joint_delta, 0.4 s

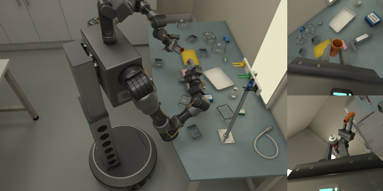R joints 14 10 6 117 -68 2 -19, 496 -78 311, 38 91 14, -40 30 -87, 22. L joints 89 30 -97 122 -64 -45 -74, 567 114 239, 65 -26 -71, -72 -49 -49, 27. Torso joints 725. Base. Camera -223 -899 1255, 29 58 -76, 88 -47 -3

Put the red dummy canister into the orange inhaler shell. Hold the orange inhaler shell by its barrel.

R585434463335496578685478 L415511553510663440539473 B500500500
